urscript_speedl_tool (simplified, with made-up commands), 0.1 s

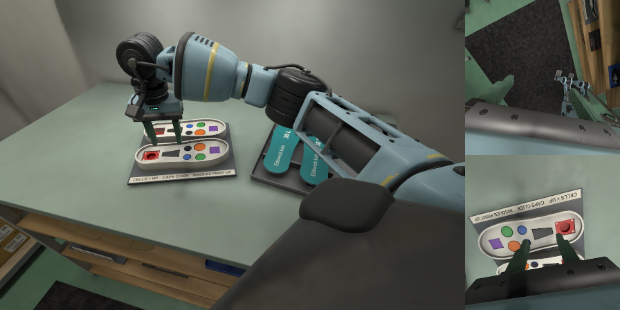R -175 334 411, 0 100 0, -99 0 -11, 53. L -514 103 -225, 0 100 0, 75 0 66, 110. Base. Head -41 44. Camera 423, 0 69 72, 100 0 0

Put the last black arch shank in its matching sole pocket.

right: speedl(in_tool([0.000, 0.000, 0.000, 0.00, 0.00, 0.00]), a=5)
right: rq_move(132)
left: speedl(in_tool([0.000, 0.000, 0.000, 0.00, 0.00, 0.00]), a=5)
left: rq_move(0)
set_base([0.020, 0.021, -0.06])
set_head([0.00, 0.00])
